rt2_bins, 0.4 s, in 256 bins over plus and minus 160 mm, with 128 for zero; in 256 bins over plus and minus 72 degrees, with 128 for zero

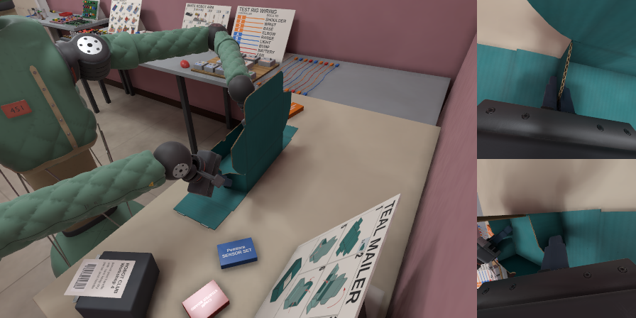R 739 271 47, 7 66 -75, 33 -72 -61, 0. L 684 529 19, 50 10 -86, 20 -98 0, 3. Base. Camera 1189 -94 586, -57 53 -62, 71 70 -6

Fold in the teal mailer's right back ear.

0 122 164 124 117 114 123 255 128 128 128 128 128 128 255 128 128 128
